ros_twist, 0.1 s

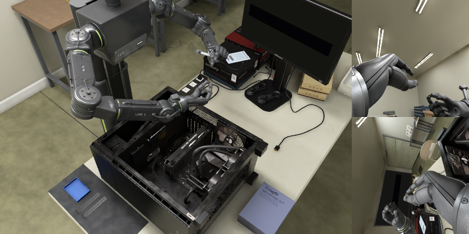R 542 21 385, -15 90 41, 88 31 -37, 0, tips 13 31 105, 13 48 106, 5 37 60, -8 34 53, -18 33 48. L 499 115 423, 42 -91 0, -34 -16 -93, 7, tips 13 -26 105, 13 -53 106, 5 -37 62, -8 -34 55, -18 -33 50. Base. Camera 1058 -730 1169, -46 50 -73, 75 66 -2

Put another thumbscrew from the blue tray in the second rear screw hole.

right_twist: {linear: {x: 0.013, y: -0.004, z: -0.044}, angular: {x: -0.57, y: -0.27, z: -0.11}}
right_gripper: {position: 0.000}
right_thumb: {thumb_x: 0.000, thumb_y: 0.000, thumb_z: 0.000}
right_index: {index_x: 0.000, index_y: 0.000, index_z: 0.000}
right_middle: {middle_x: 0.000, middle_y: 0.000, middle_z: 0.000}
right_ring: {ring_x: 0.000, ring_y: 0.000, ring_z: 0.000}
right_little: {little_x: 0.000, little_y: 0.000, little_z: 0.000}
left_twist: {linear: {x: 0.000, y: 0.000, z: 0.000}, angular: {x: 0.00, y: 0.00, z: 0.00}}
left_gripper: {position: 0.007}
left_thumb: {thumb_x: 0.000, thumb_y: 0.000, thumb_z: 0.000}
left_index: {index_x: 0.000, index_y: 0.000, index_z: 0.000}
left_middle: {middle_x: 0.000, middle_y: 0.000, middle_z: 0.000}
left_ring: {ring_x: 0.000, ring_y: 0.000, ring_z: 0.000}
left_little: {little_x: 0.000, little_y: 0.000, little_z: 0.000}
cmd_vel: {linear: {x: 0.000, y: 0.000}, angular: {z: 0.00}}
